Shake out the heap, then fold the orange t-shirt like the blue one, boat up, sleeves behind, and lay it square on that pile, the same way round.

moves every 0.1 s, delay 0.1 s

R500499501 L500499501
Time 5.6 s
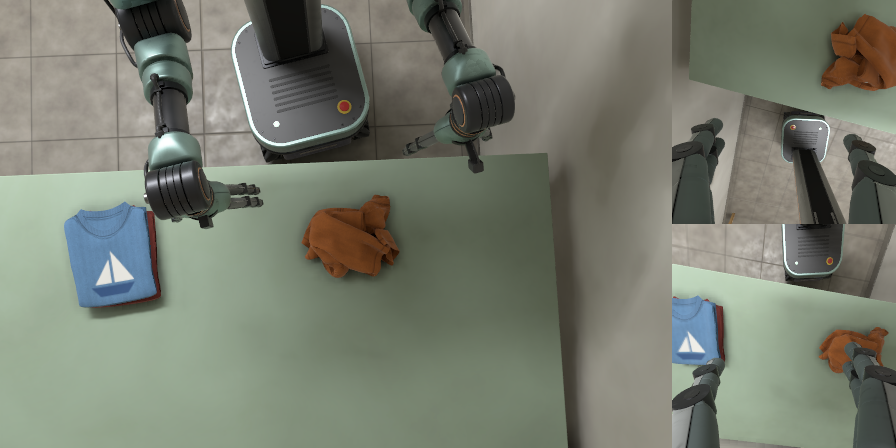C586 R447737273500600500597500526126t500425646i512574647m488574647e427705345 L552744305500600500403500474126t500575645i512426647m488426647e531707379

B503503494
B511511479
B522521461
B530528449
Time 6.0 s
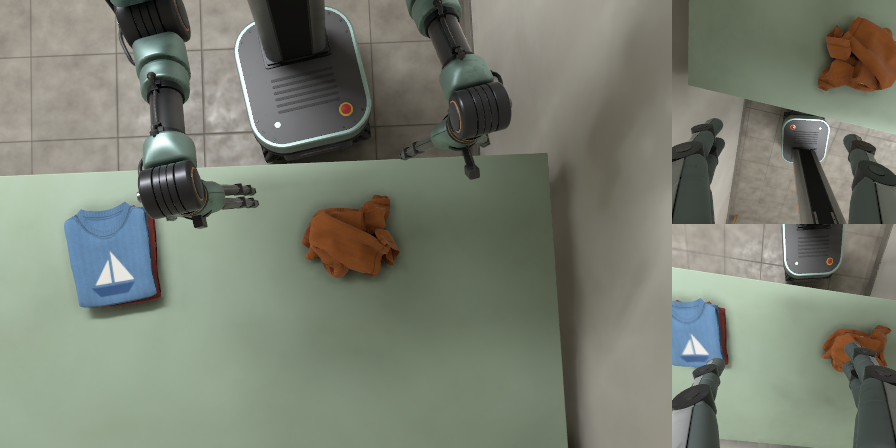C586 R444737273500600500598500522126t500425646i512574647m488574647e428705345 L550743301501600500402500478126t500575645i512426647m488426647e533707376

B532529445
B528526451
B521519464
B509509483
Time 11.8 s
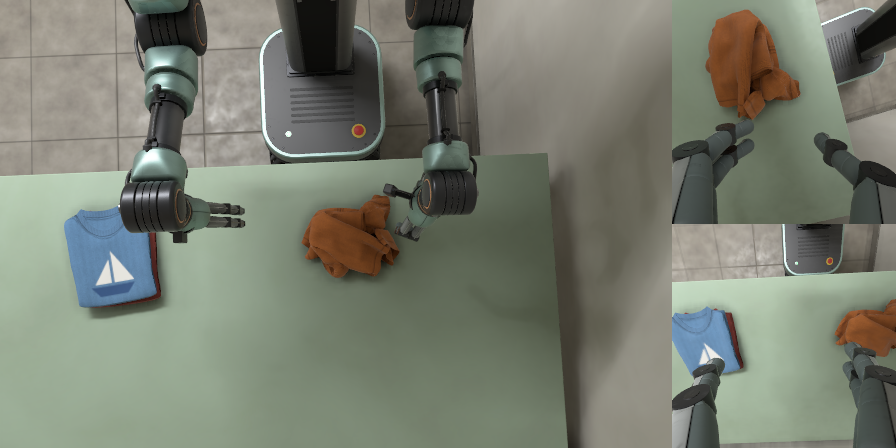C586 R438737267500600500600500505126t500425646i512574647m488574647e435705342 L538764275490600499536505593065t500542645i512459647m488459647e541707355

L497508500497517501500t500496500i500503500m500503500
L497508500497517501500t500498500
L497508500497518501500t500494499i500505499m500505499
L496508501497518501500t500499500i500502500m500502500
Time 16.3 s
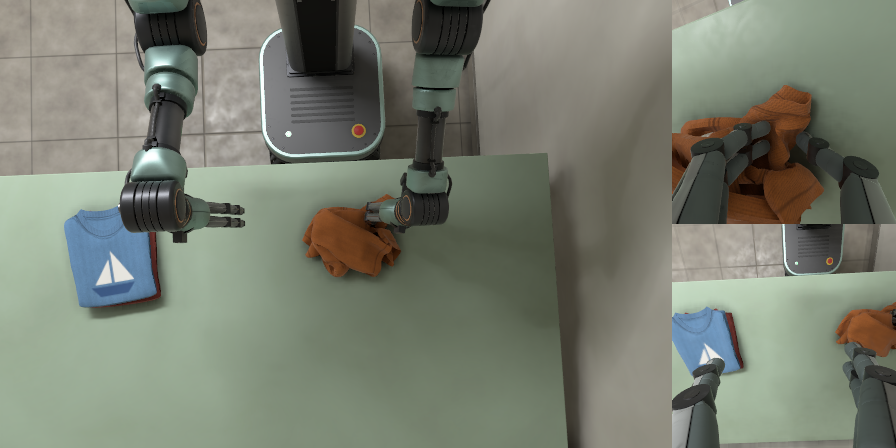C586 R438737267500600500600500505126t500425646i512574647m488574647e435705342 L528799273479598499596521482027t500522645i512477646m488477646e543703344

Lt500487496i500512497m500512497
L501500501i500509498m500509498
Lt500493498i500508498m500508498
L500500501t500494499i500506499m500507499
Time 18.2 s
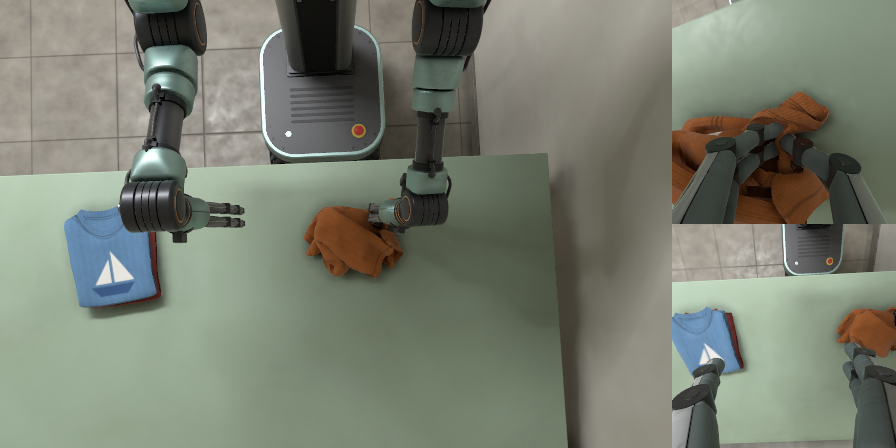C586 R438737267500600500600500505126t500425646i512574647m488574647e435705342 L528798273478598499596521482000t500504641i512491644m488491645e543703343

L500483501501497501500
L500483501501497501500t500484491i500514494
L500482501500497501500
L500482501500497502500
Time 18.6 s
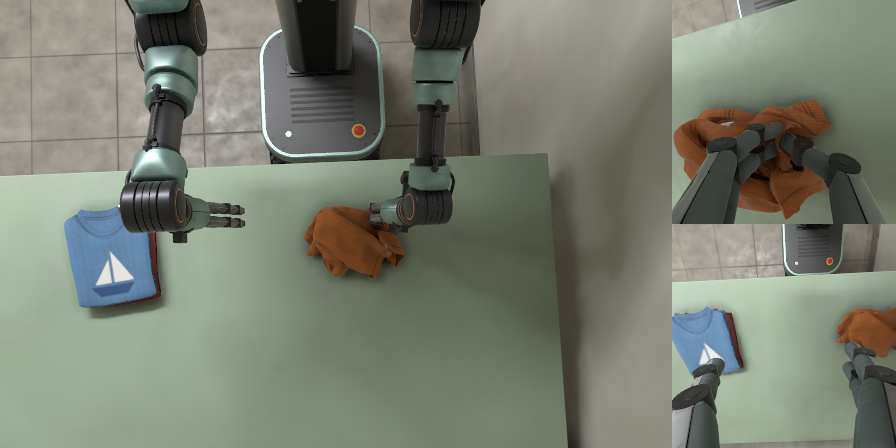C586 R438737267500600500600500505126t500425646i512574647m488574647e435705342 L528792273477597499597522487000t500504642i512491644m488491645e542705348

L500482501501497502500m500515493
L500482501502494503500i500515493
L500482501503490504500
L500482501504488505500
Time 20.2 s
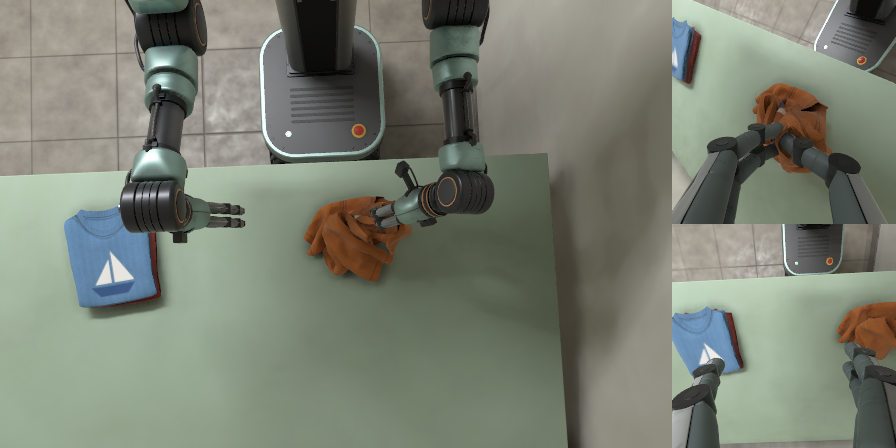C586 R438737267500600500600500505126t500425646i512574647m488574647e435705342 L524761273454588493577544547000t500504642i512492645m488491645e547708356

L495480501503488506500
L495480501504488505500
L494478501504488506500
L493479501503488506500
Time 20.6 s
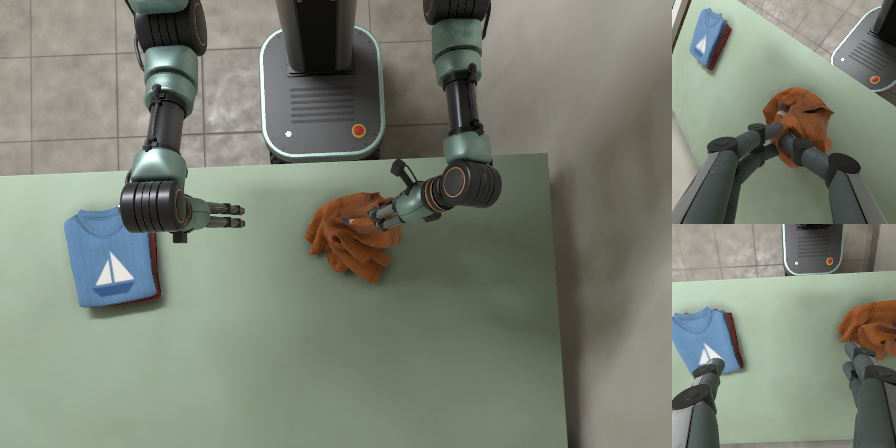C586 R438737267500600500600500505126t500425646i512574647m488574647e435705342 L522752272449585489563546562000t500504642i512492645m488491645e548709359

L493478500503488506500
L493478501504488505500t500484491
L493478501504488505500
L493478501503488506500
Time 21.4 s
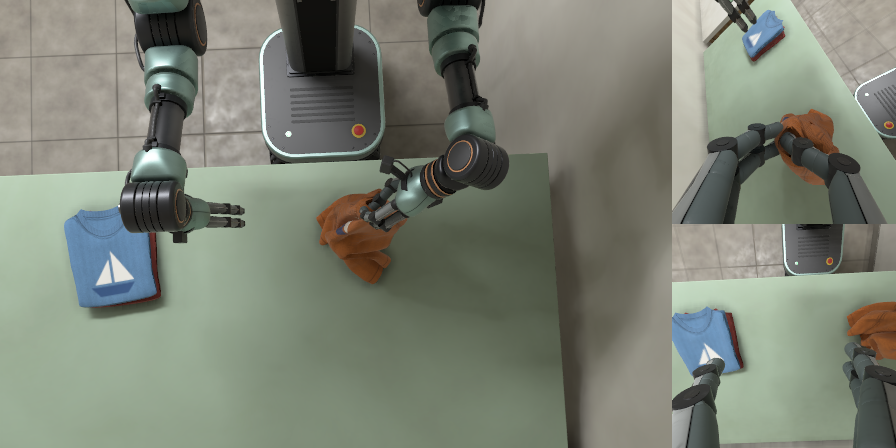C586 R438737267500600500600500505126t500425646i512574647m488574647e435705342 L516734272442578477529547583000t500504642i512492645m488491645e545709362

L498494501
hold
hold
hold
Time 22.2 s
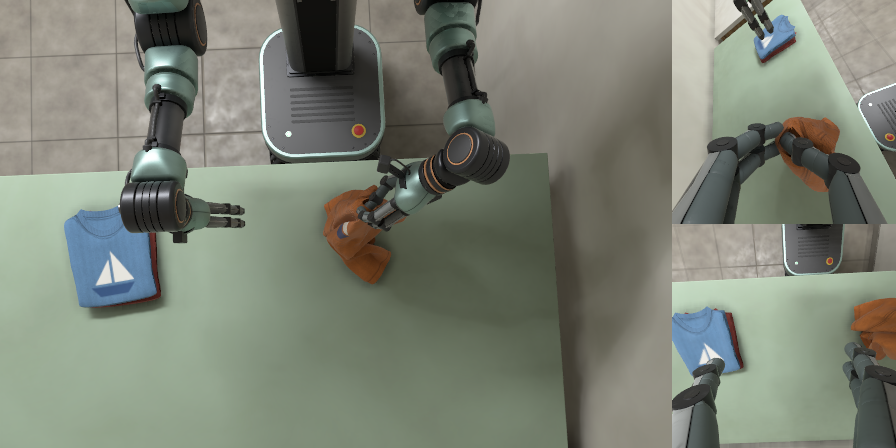C586 R438737267500600500600500505126t500425646i512574647m488574647e435705342 L515731272440576475522546586000t500504642i512492645m488491645e544709363

hold
hold
Lt500484491
L500499501
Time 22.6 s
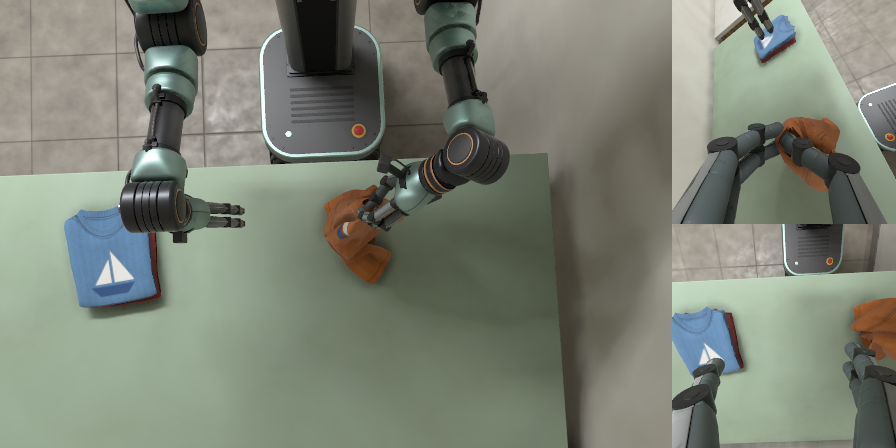C586 R438737267500600500600500505126t500425646i512574647m488574647e435705342 L515731272440576475522546586000t500504642i512492645m488491645e544709363

hold
hold
hold
hold
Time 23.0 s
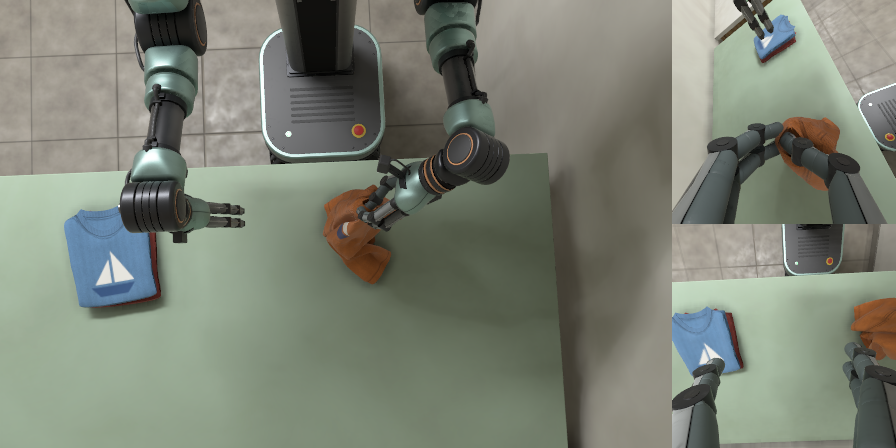C586 R438737267500600500600500505126t500425646i512574647m488574647e435705342 L515731272440576475522546586000t500504642i512492645m488491645e544709363

hold
hold
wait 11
L499495500503497503500
L498491500505495507500
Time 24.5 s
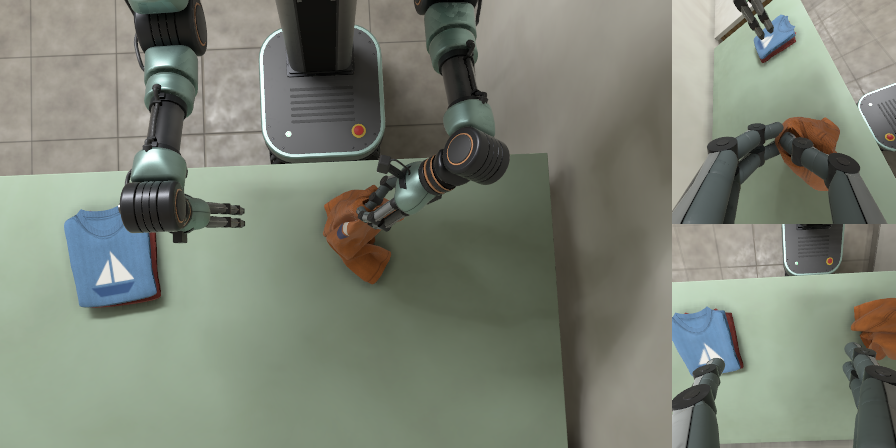C586 R438737267500600500600500505126t500425646i512574647m488574647e435705342 L515731272440576475522546586000t500504642i512492645m488491645e544709363

L497487500505494508500
L496486499505494508500
L496485499506494509500
L495484499506494509500
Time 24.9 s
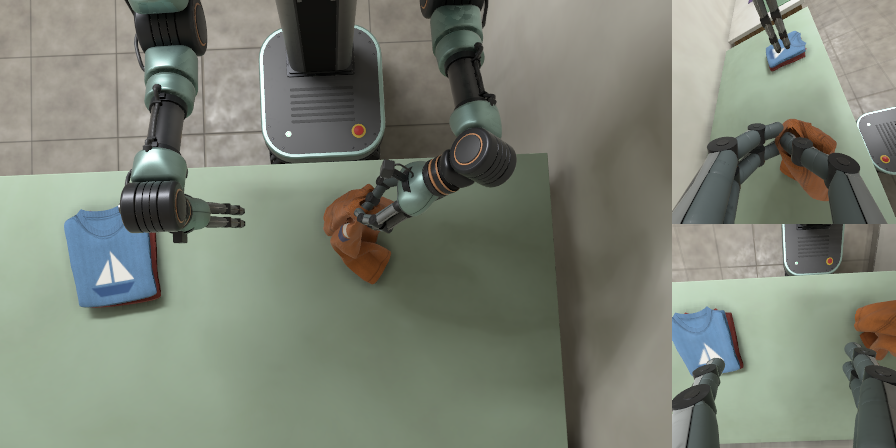C586 R438737267500600500600500505126t500425646i512574647m488574647e435705342 L513726271434570475509541591000t500504642i512492645m488491645e547709361

L495482499505494508500
L494481499505493508500
L494480499506493509500
L494479499506494509500
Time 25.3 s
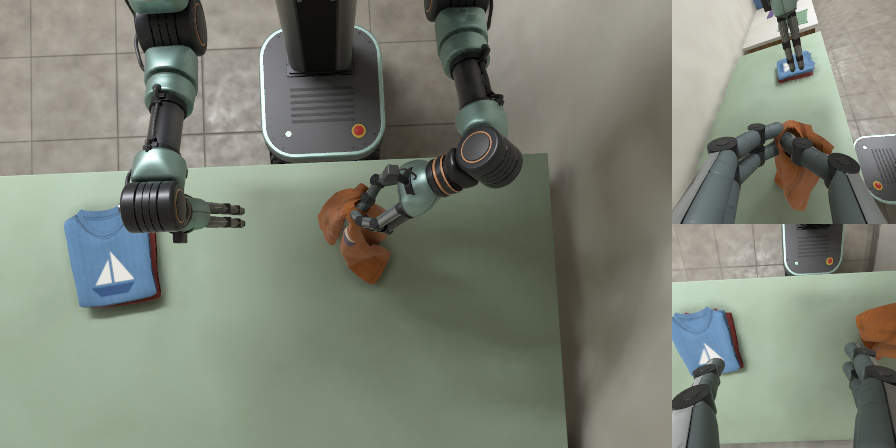C586 R438737267500600500600500505126t500425646i512574647m488574647e435705342 L511718270428564474495533594000t500504642i512492645m488491645e548709360

L494479499505494509500
L494479498505494509500m500516493
L494478498506494508500
L494478498506494508500
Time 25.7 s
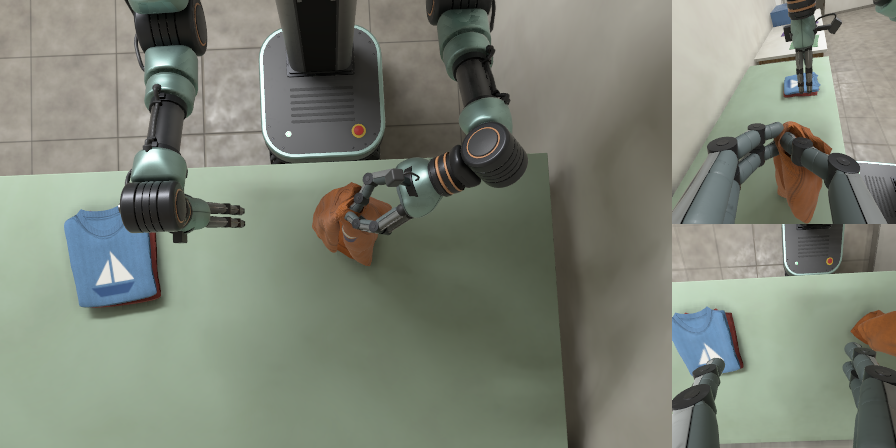C586 R438737267500600500600500505126t500425646i512574647m488574647e435705342 L508709268422556472483524596000t500504642i512492645m488491645e549708358

L493479499505494509500
L493479499505493509500i500515493
L494478499505493509500t500483490
L494479499505494508500
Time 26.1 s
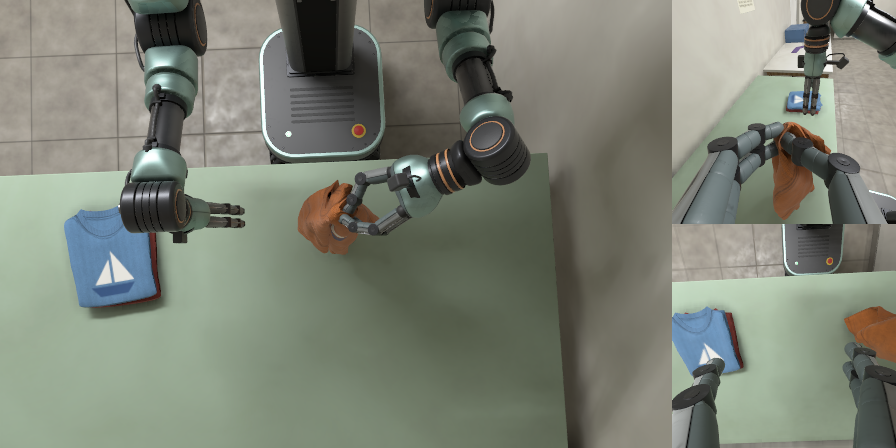C586 R438737267500600500600500505126t500425646i512574647m488574647e435705342 L505700267419549468471513595000t500504642i512492645m488491645e548708357

L494480499506494508500
L494480499506494509500
L494482499505494509500
L495483500505494508500
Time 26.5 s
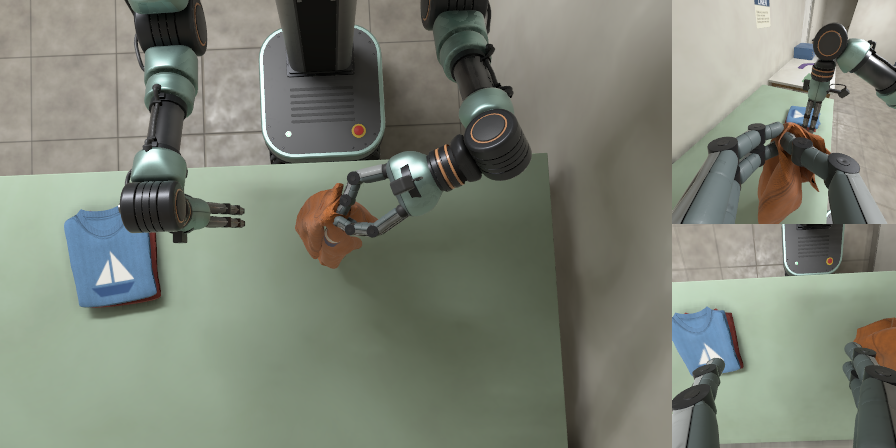C586 R438737267500600500600500505126t500425646i512574647m488574647e435705342 L503692266416541465462501592000t500504642i512492645m488491645e547708356

L496484500506493508500
L496486500506493509500
L496487500505494509500
L497489500505495508500
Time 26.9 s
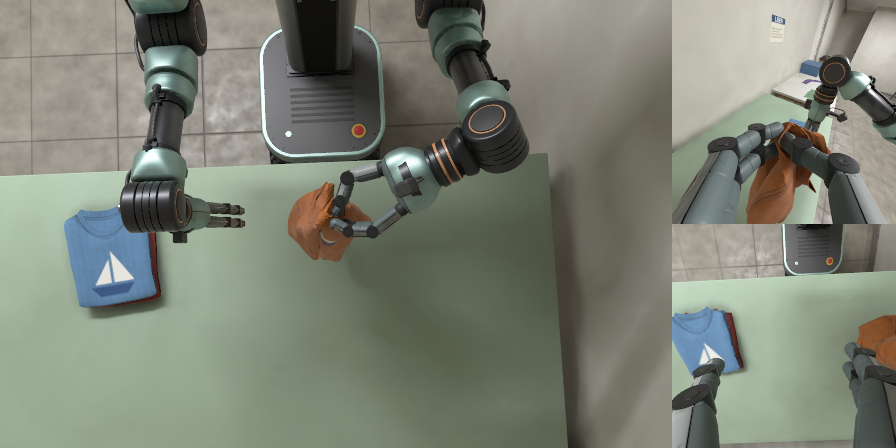C586 R438737267500600500600500505126t500425646i512574647m488574647e435705342 L501686265415534459453488588000t500504642i512492645m488491645e545708356

L498493501503496505500
hold
hold
hold
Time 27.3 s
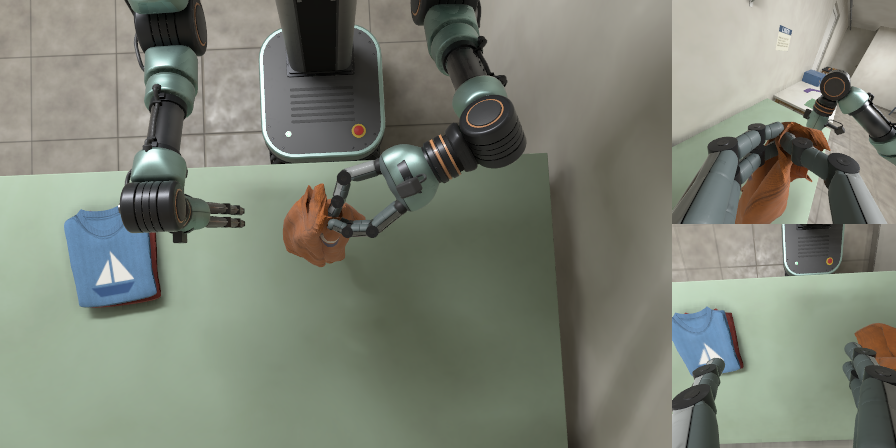C586 R438737267500600500600500505126t500425646i512574647m488574647e435705342 L500684265415530457450482585000t500504642i512492645m488491645e543708358

hold
hold
hold
L500499501
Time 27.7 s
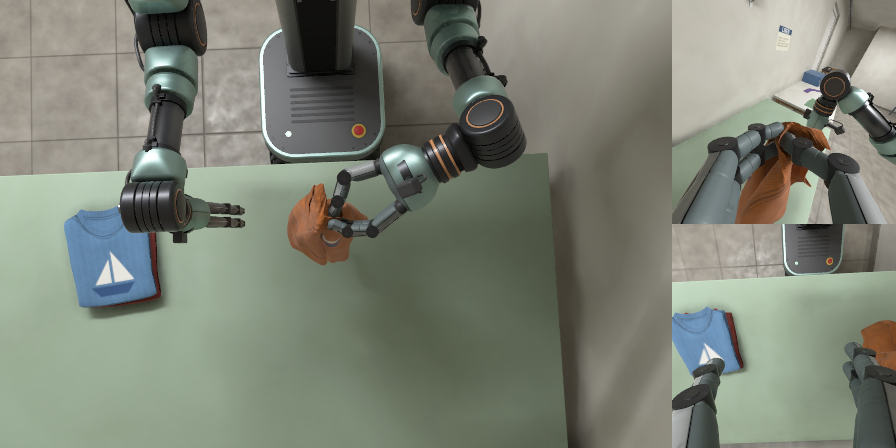C586 R438737267500600500600500505126t500425646i512574647m488574647e435705342 L500684265415530457450482585000t500504642i512492645m488491645e543708358

hold
hold
hold
hold
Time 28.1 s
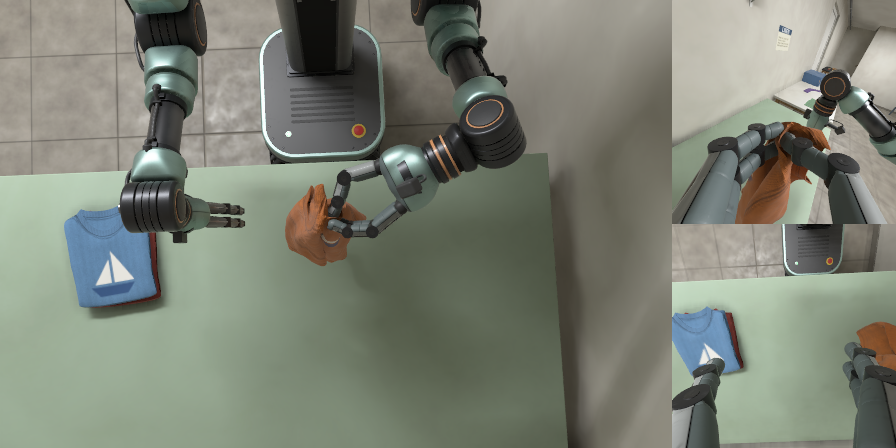C586 R438737267500600500600500505126t500425646i512574647m488574647e435705342 L500684265415530457451482585000t500504642i512492645m488491645e543708358

hold
hold
hold
hold
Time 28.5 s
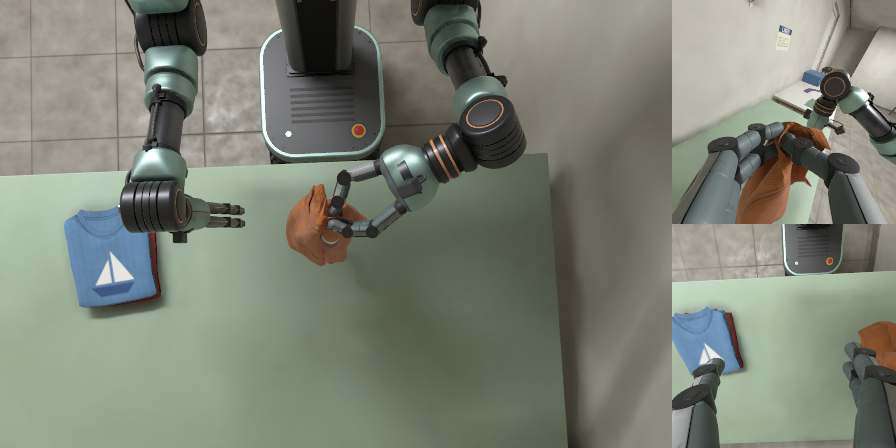C586 R438737267500600500600500505126t500425646i512574647m488574647e435705342 L500684265415530457451482585000t500504642i512492645m488491645e543708358

hold
hold
hold
hold
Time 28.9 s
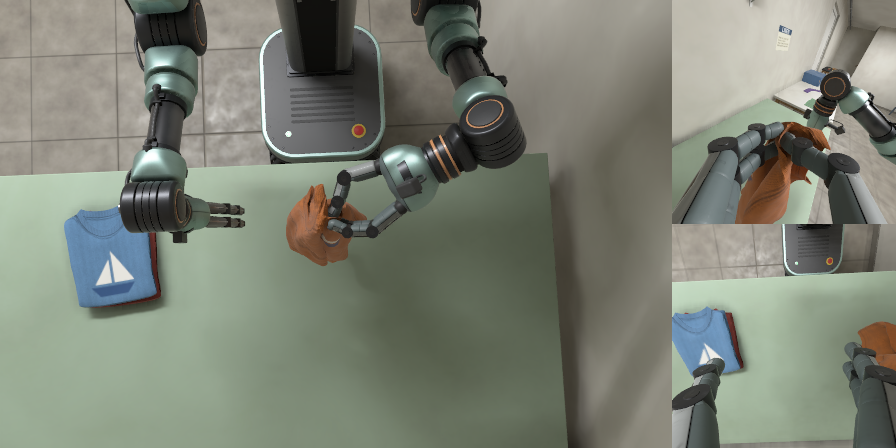C586 R438737267500600500600500505126t500425646i512574647m488574647e435705342 L500684265415530457451482585000t500504642i512492645m488491645e543708358

hold
hold
hold
hold
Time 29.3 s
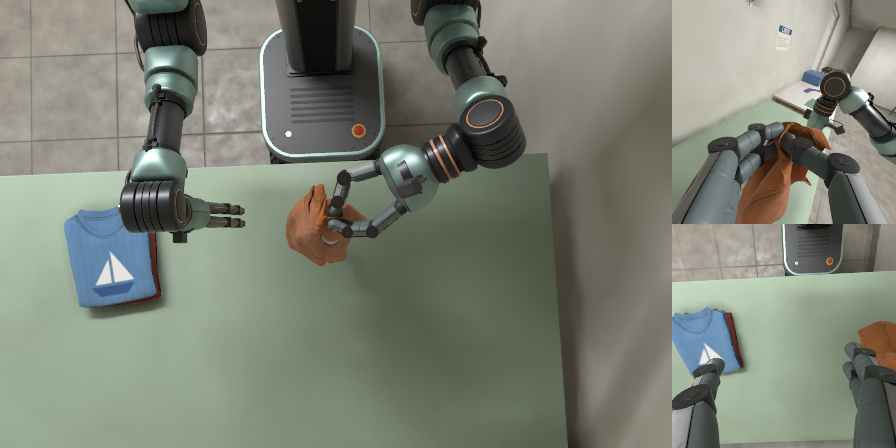C586 R438737267500600500600500505126t500425646i512574647m488574647e435705342 L500684265415530457451482585000t500504642i512492645m488491645e543708358

hold
hold
hold
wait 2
R501497504499506496500t500502500i500499500m500499500
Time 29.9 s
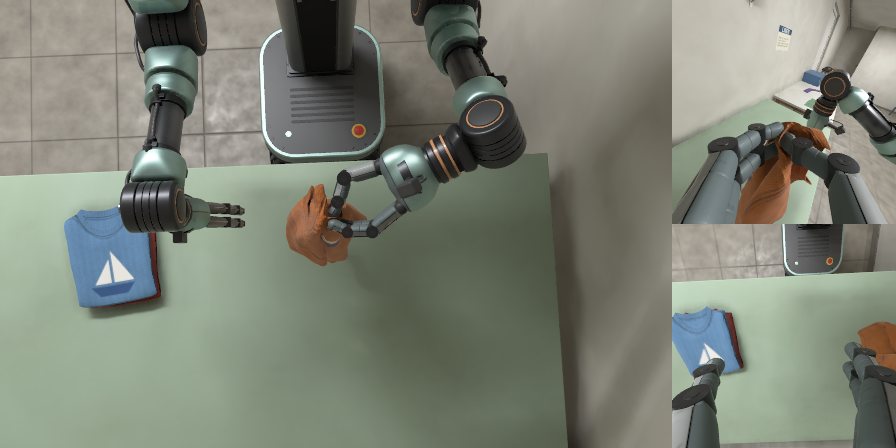C586 R438737267500600500600500505126t500425646i512574647m488574647e435705342 L500684265415530457451482585000t500504642i512492645m488491645e543708358

R502494507497513492500t500504502i500497501m500497501
R502493508497516491500t500503500i500497500m500497500
R502493509497516490500t500505502i500496502m500496502
R502494508497516490500t500514503i500490503m500490503
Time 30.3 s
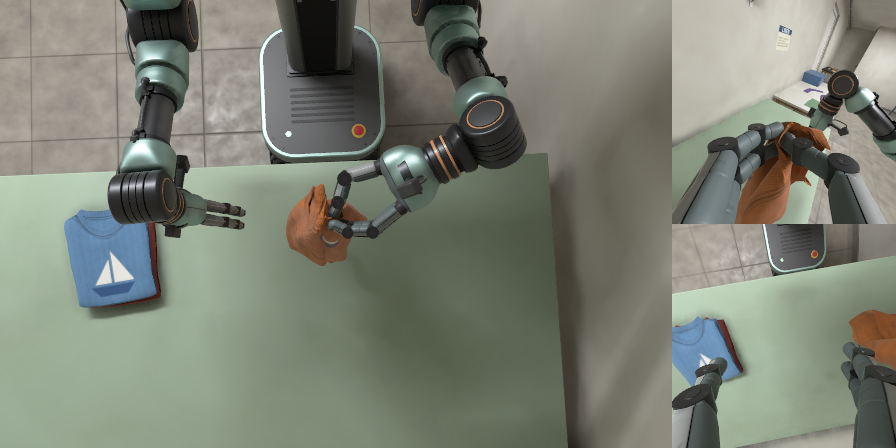C586 R439736269509600497599491491126t500428647i512571647m488571647e430706345 L500684265415530457451482585000t500504642i512492645m488491645e543708358

R503494508497516490500t500502499i500497499m500497499
R504494507497516490500i500500498m500500498
R504494508497516490500t500497497i500502497m500502497
R504494508497515491500t500499499i500501499m500501499
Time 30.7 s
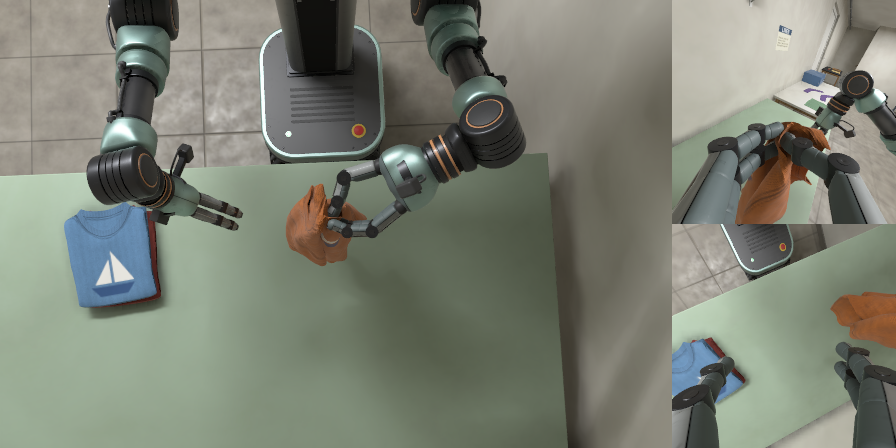C586 R441733272521597489592476468115t500434647i512566648m488566648e422708351 L500684265415530457451482585000t500504642i512492645m488491645e543708358

R504493508496515491500t500509502i500493502m500493502
R504493507497516490500t500503500i500498500m500498500
R505494507497516490500t500509501i500493501m500493501
R505494507497515490500t500499499i500500499m500500499
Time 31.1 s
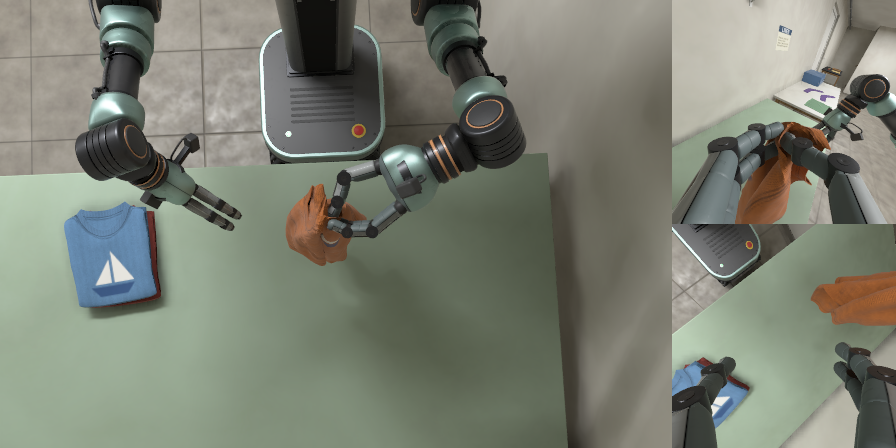C586 R443731274531593478578462450108t500438647i512563648m488563648e415708359 L500684265415530457451482585000t500504642i512492645m488491645e543708358

R505494507497515490500t500499500i500499500m500499500
R505494507497516491500t500509501i500492501m500492501
R506494506496516491500t500502499i500497499m500497499
R506493506496515491500t500501499i500498499m500498499
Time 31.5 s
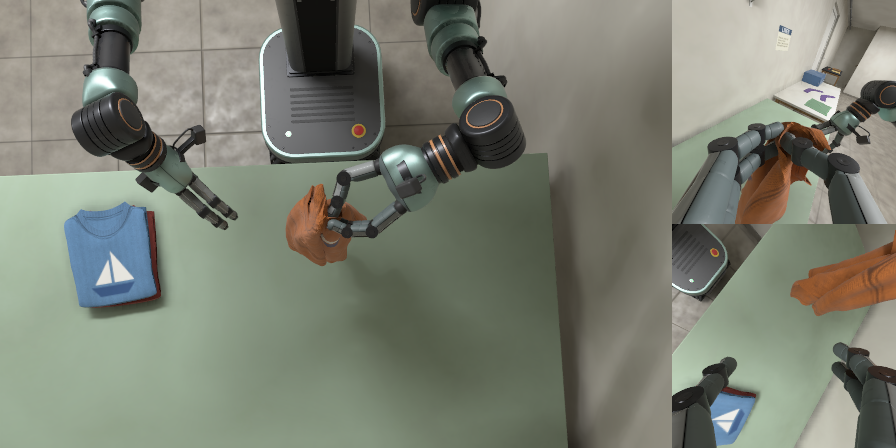C586 R445728276537587467558450435103t500440647i512560648m488560648e410708368 L500684265415530457451482585000t500504642i512492645m488491645e543708358

R507493506497515490500t500501499i500500499m500500499
R507494505497516490500t500512500i500491501m500491501
R507494504497516490500t500503499i500496500m500496500
R506494504500512488500t500502500i500496500m500496500
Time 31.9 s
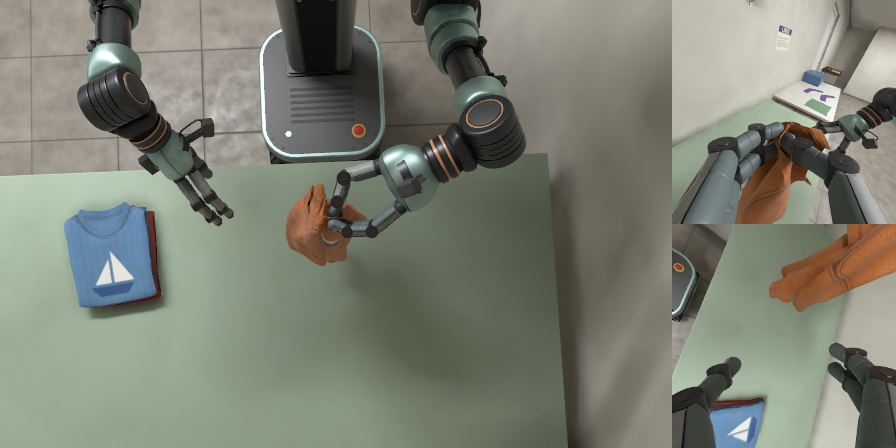C586 R447726278540580455537441428096t500444646i512557647m488557647e409708378 L500684265415530457451482585000t500504642i512492645m488491645e543708358

R507494504503508485500t500497499i500500499m500500499
R506494503504507483500t500501500i500497500m500497500
R506494503504507483500t500511500i500491500m500491500
R506493503504507483500t500502500i500498500m500498500
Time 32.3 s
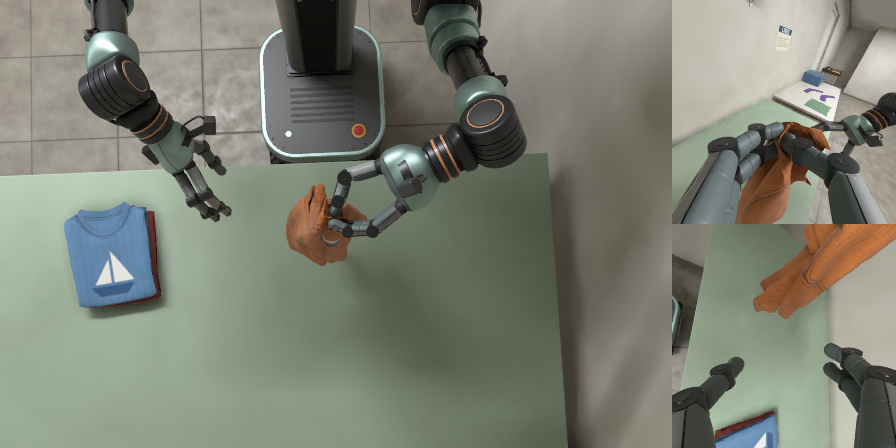C586 R451723279548572449510438422087t500447646i512551647m488551647e404706382 L500684265415530457451482585000t500504642i512492645m488491645e543708357

R507493504504507483500t500508500i500494500m500494500
R508494504504506483500t500497500i500502500m500502500
R509494504504506483500t500499500i500500499m500500499
R508494504505507484500i500501500m500501500
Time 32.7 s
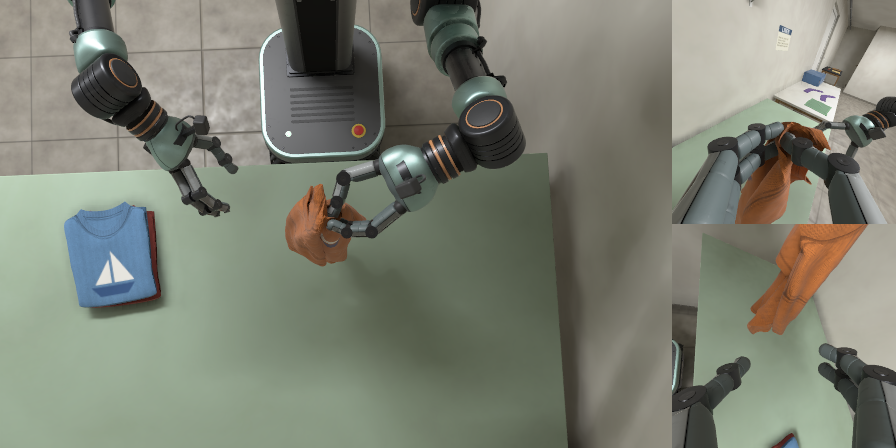C586 R453721280558563449489443418075t500454646i512546647m488546647e397702385 L500684265415530457451482585000t500504642i512492645m488491645e543708357

R508493504505507483500t500502500i500498500m500498500
R508493504504507483500t500504500i500496500m500496500
R508494504504507484500t500503500i500497500m500497500
R509493504504507483500t500505500i500496500m500496500
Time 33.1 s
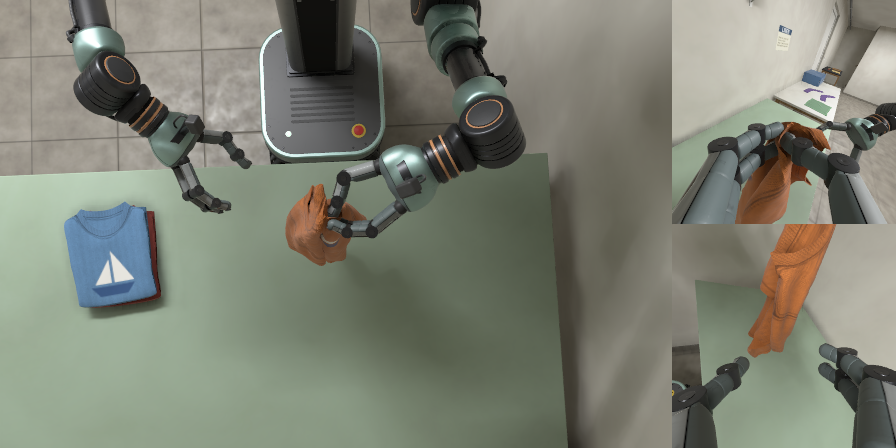C586 R457718281568550446466456417074t500454646i512545647m488545647e395701388 L500684265415530457451482585000t500504642i512492645m488491645e543708357

R510493504504507483500t500512499i500491500m500491500
R510494504504507483500t500501500i500498500m500498500
R510494504504507484500t500507499i500492499m500492499
R510494504504506484500t500497500i500501500m500501500
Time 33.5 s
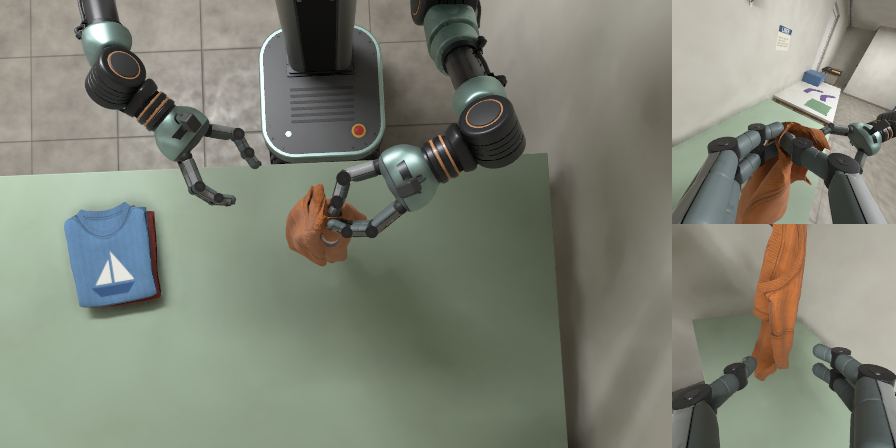C586 R461715282573536442448473419060t500462646i512539647m488539647e398701393 L500684265415530457451482585000t500504642i512492645m488491645e543708357

R510493504504507483500t500501500i500499500m500499500
R510493504504507483500t500498500i500501500m500501500
R509494504504506484500
R506496503502504490500
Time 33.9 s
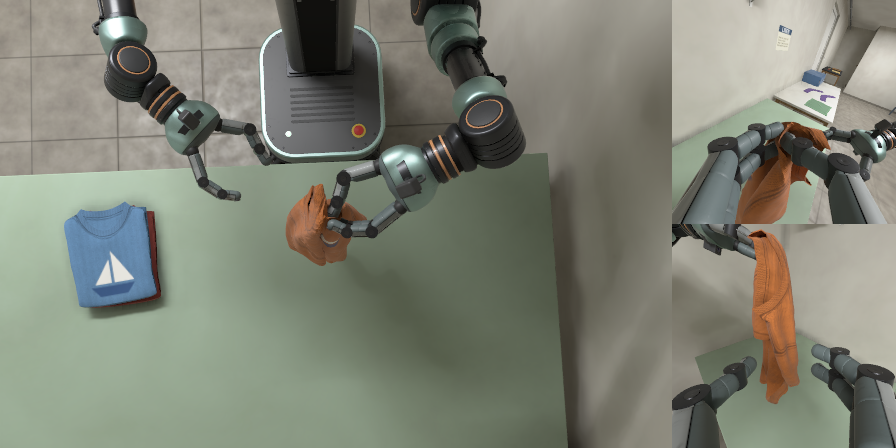C586 R465712283574522436436493424059t500461645i512538646m488538646e406702399 L500684265415530457451482585000t500504642i512492645m488491645e543708357

hold
hold
hold
hold
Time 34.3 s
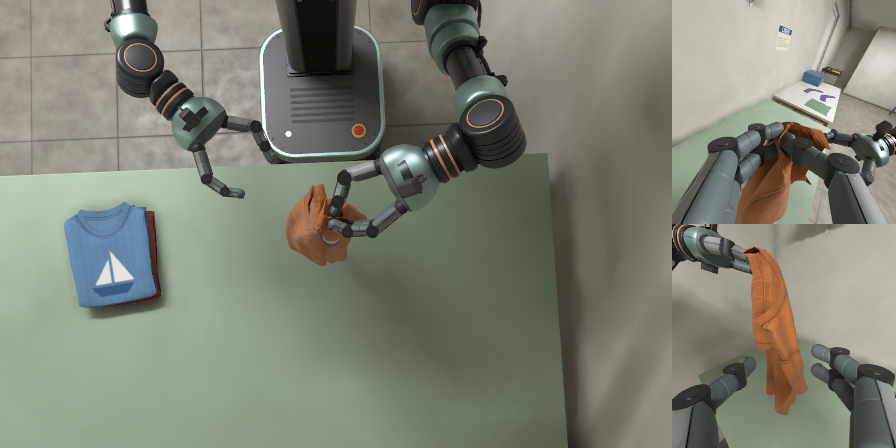C586 R466711284573517434433500426060t500461645i512538646m488538646e410702401 L500684265415530457451482585000t500504642i512492645m488491645e543708357

hold
R501498503
hold
R501499502
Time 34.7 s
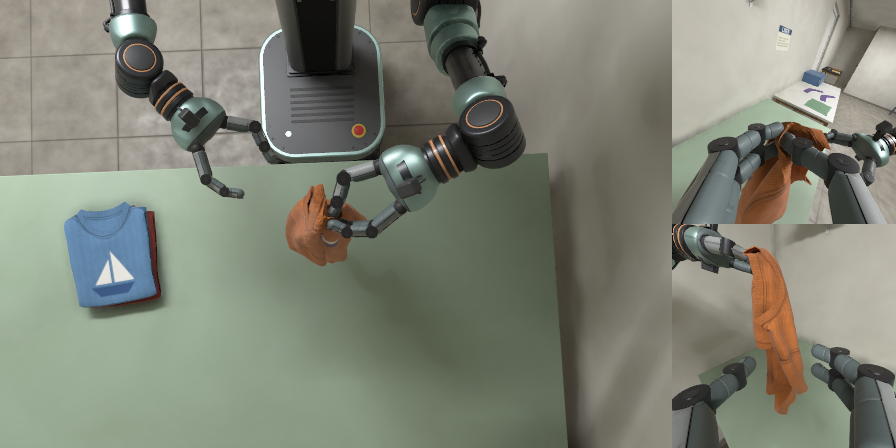C586 R466711284573517434433500426060t500461645i512538646m488538646e410702401 L500684265415530457451482585000t500504642i512492645m488491645e543708357

hold
hold
hold
hold
R508504494t500501500
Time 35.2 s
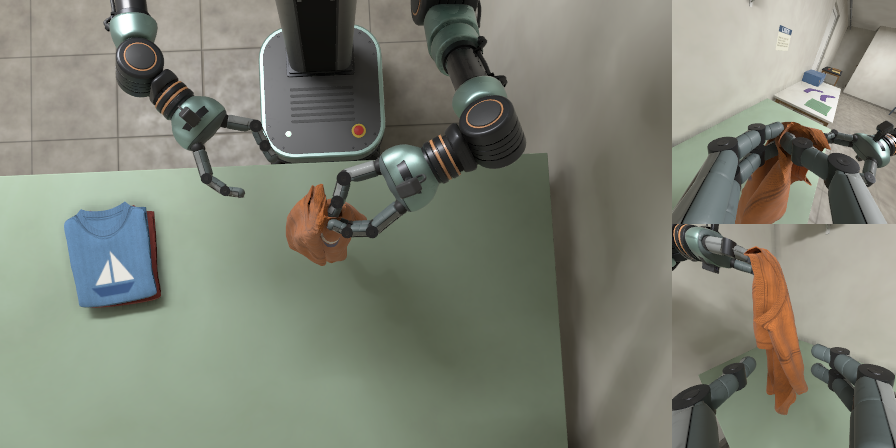C586 R466711284573517434433500426060t500461645i512538646m488538646e410702401 L500684265415530457451482585000t500504642i512492645m488491645e543708357

R515509487
R519511484t500504500i500497500m500497500
R519510485t500502500i500498500m500498500
R517508487t500505500i500496500m500496500
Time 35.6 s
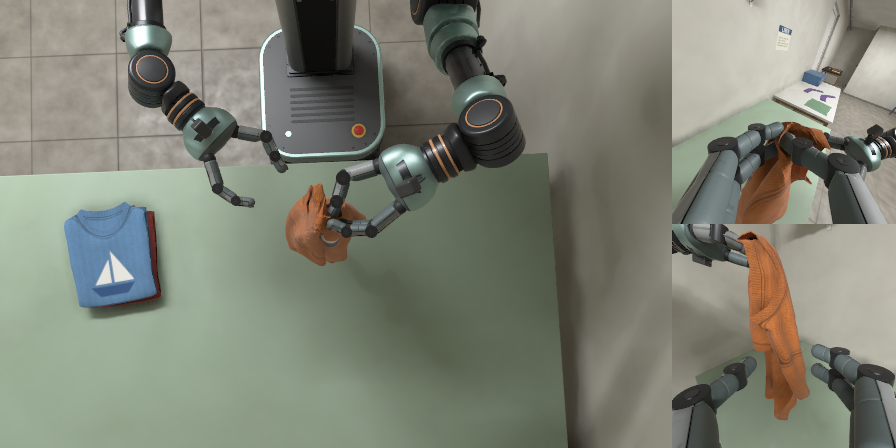C586 R471714280573517434433500426058t500462645i512537646m488537646e421706398 L500684265415530457450482585000t500504642i512492645m488491645e543708357

R514505488t500501500i500500501m500500501
R512503490t500504500i500497500m500497500
R511503491t500501500i500499500m500499500
R511503491t500504499i500496499m500496499
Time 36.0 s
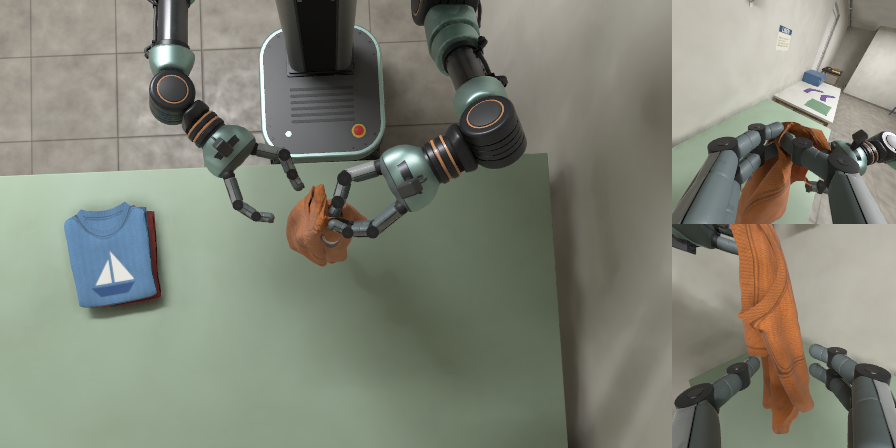C586 R478717274573517434433500426053t500465645i512535647m488535647e432708392 L500684265415530457450482585000t500504642i512492645m488491645e543708357

R510502491t500501500i500499500m500499500
R509501492t500504500i500497500m500497500
R508500494t500499500i500499500m500499500
Rt500499500
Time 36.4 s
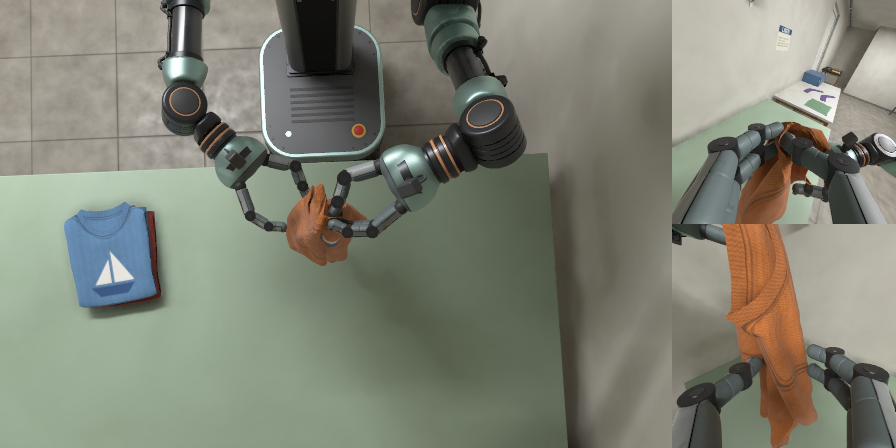C586 R482719270573517434433500426047t500468645i512532646m488532646e438709388 L500684265415530457450482585000t500504642i512492645m488491645e543708357

hold
hold
R500499501t500502500i500498500m500498500
Rt500509498i500493499m500493499
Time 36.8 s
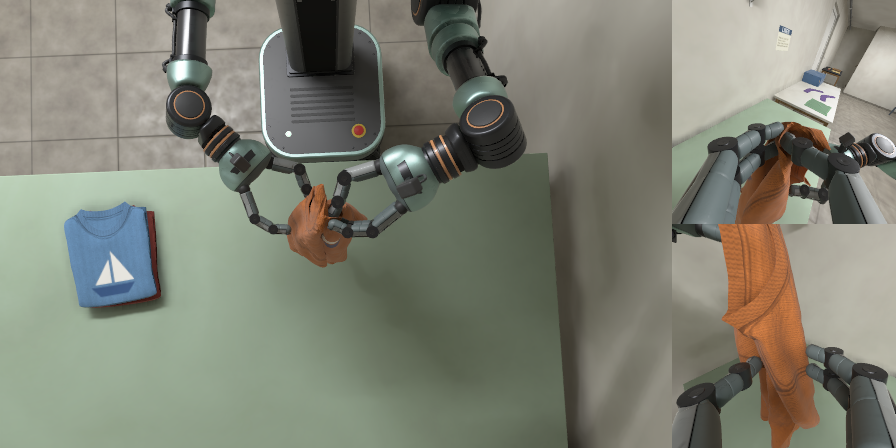C586 R483719269573517434433500426047t500467645i512532646m488532646e439709387 L500684265415530457451482585000t500504642i512492645m488491645e543708358

Rt500503500i500497500m500497500
Rt500510498i500492499m500492499
Rt500500501i500499500m500499500
Rt500506499i500495499m500495499
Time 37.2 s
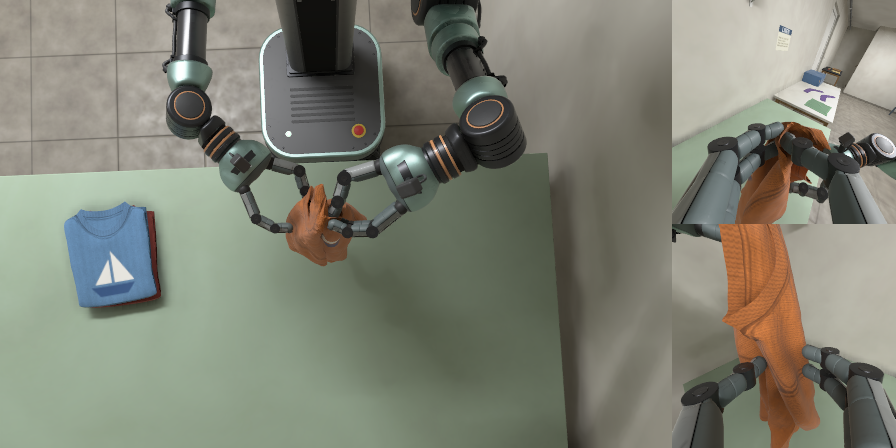C586 R484719269573517434433500426036t500474644i512527646m488527646e439709387 L500684265415530457451482585000t500504642i512492645m488491645e543708357

Rt500500501i500500501m500500501
Rt500507498i500495499m500495499
Rt500500501i500499500m500499500
Rt500497502i500501501m500501501
Rt500500501i500500501m500500501
Rt500510497i500493498m500493498
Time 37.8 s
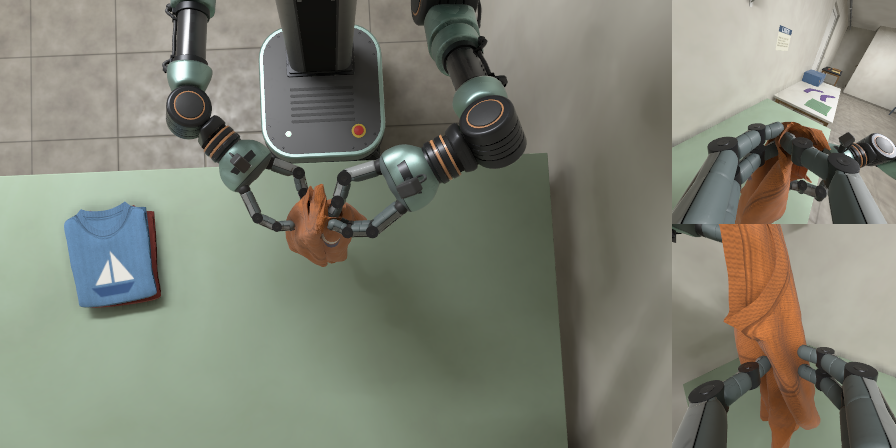C586 R484719269573517434433500426029t500477645i512523646m488523646e439709387 L500684265415530457451482585000t500504642i512492645m488491645e543708357

Rt500518493i500486496m500486496
Rt500497501i500500501m500500501
Rt500496502i500502501m500502501
Rt500503500i500498500m500498500
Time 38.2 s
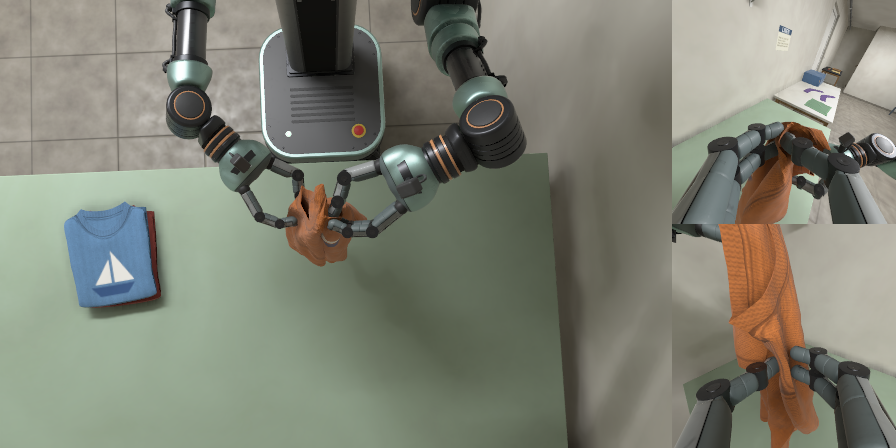C586 R484719269573517434433500426015t500485643i512517645m488517645e439709387 L500684265415530457451482585000t500504642i512492645m488491645e543708357

Rt500516494i500488496m500488496
Rt500521490i500483494m500483494
Rt500517492i500486495m500486495
Rt500511495i500489496m500490496
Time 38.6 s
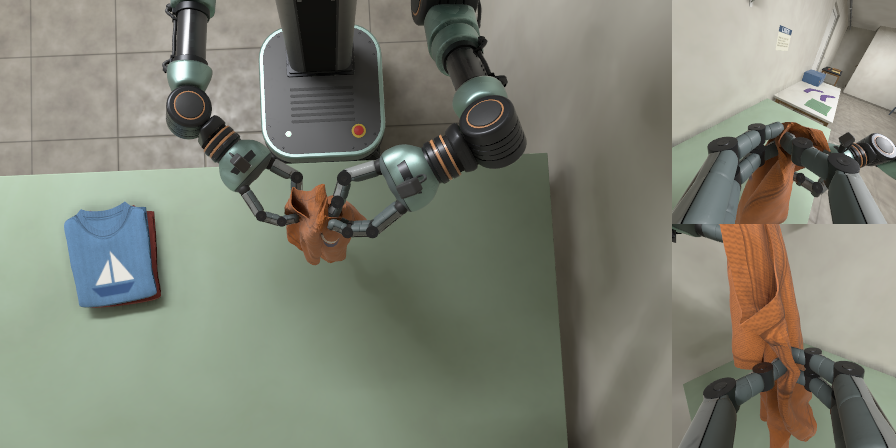C586 R484719269573517434433500426000t500496639i512508643m488508643e439709387 L500684265415530457451482585000t500504642i512492645m488491645e543708357

Rt500511495m500489496
Rt500512495i500489496
Rt500512494i500488496m500488496
Rt500513493i500487495m500488495
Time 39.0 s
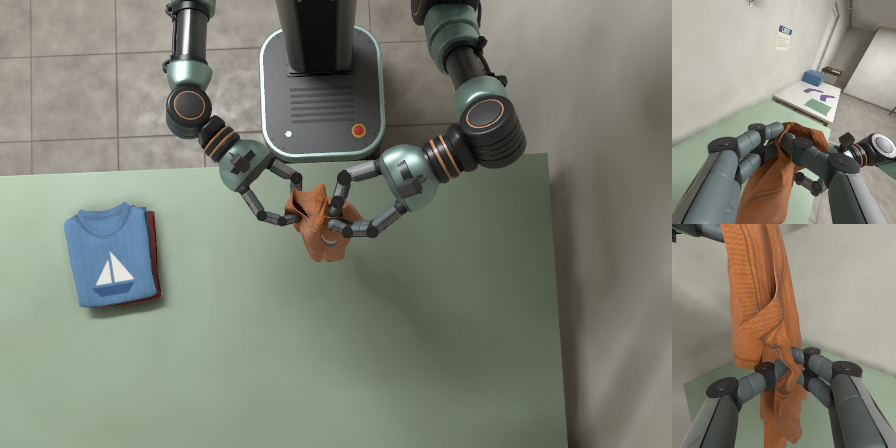C586 R484719269573517434433500426000t500497640i512508644m488508644e439709387 L500684265415530457451482585000t500504642i512492645m488491645e543708357

Rm500487494
Rt500514492i500487494m500487494
hold
hold
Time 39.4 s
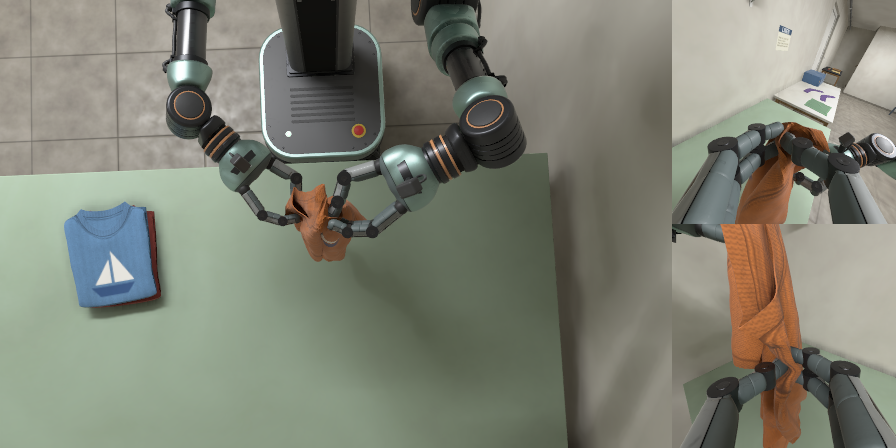C586 R484719269573517434433500426000t500497641i512508644m488508644e439709387 L500684265415530457451482585000t500504642i512492645m488491645e543708357

hold
hold
hold
hold
hold
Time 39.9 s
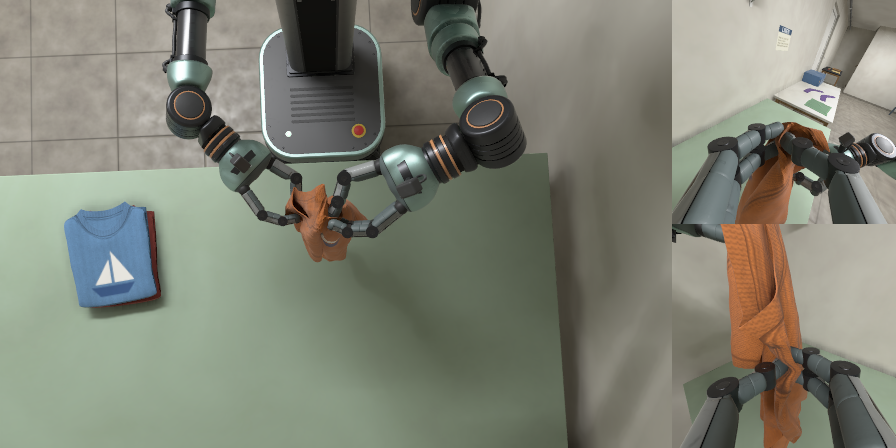C586 R484719269573517434433500426000t500497641i512508644m488508644e439709387 L500684265415530457451482585000t500504642i512492645m488491645e543708357

hold
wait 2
R496495503500497503500 L501499503498502498500
R492492504499494505500 L503499504496504495500
R490490504498493506500 L504499505496505494500
